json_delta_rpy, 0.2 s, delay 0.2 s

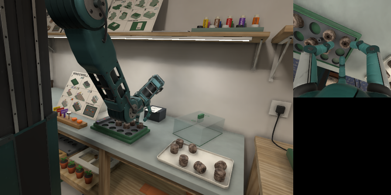R 172 465 82, -9 10 -99, 84 -53 -12, 49, tips 0 -33 153, 28 16 153, -29 17 152. Base. Camera 289 -395 421, -9 97 -24, 99 12 7

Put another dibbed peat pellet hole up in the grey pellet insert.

{"arm": {"position": {"x": 35.9, "y": -29.2, "z": -0.2}, "rotation": {"roll": 4.7, "pitch": 5.0, "yaw": -4.9}}}
